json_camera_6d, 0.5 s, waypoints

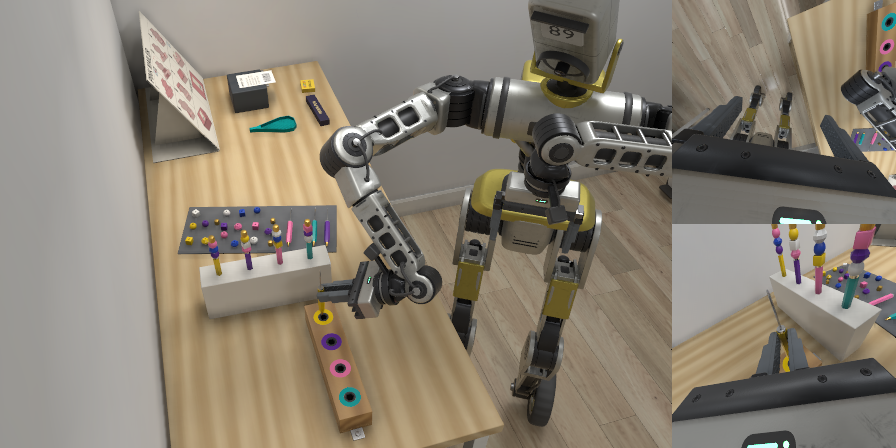R -22 139 1271, -89 12 44, 25 -68 69, 12. L 333 25 1082, 2 72 69, -96 -18 21, 110. Base. Camera 1113, -2 -72 -69
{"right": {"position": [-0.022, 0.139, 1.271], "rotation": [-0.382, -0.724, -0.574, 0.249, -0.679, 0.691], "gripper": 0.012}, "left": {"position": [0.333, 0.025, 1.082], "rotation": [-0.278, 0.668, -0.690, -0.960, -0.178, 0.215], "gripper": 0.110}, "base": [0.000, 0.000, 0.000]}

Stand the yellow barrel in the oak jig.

{"right": {"position": [-0.019, 0.150, 1.283], "rotation": [-0.384, -0.731, -0.565, 0.258, -0.672, 0.695], "gripper": 0.000}, "left": {"position": [0.333, 0.025, 1.082], "rotation": [-0.278, 0.669, -0.690, -0.960, -0.178, 0.214], "gripper": 0.110}, "base": [0.000, 0.000, 0.000]}
